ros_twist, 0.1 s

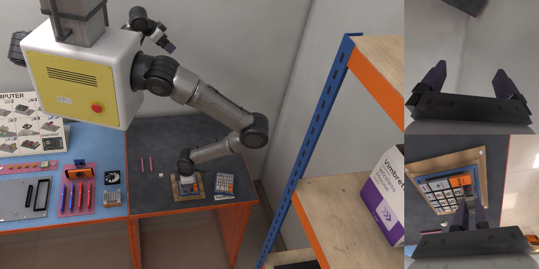R 81 -317 59, -1 0 -100, -92 -40 1, 15. L 456 -118 517, 42 -53 -74, 78 62 -1, 94. Base. Camera -838 -524 1298, 71 12 -70, 23 -97 7

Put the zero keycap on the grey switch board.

right_twist: {linear: {x: 0.010, y: 0.004, z: -0.050}, angular: {x: 0.00, y: 0.00, z: 0.00}}
right_gripper: {position: 0.010}
left_twist: {linear: {x: 0.000, y: 0.000, z: 0.000}, angular: {x: 0.00, y: 0.00, z: 0.00}}
left_gripper: {position: 0.094}
cmd_vel: {linear: {x: 0.000, y: 0.000}, angular: {z: 0.00}}
